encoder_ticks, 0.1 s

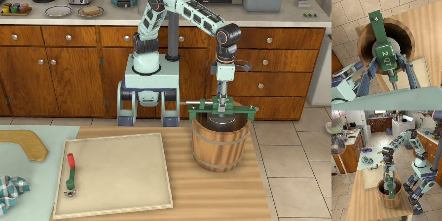R joints -20 31 24 73 -13 78 -46, 486 323 288, 1 0 -100, 100 0 1, 64. Torso joints 338. Base. Camera 1650 133 1117, -80 -2 -60, -2 100 0
1819,2405,2325,2873,1900,2940,1524,64,338,0,0,2048

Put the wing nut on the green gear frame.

1819,2405,2325,2873,1900,2940,1524,70,338,0,0,2048
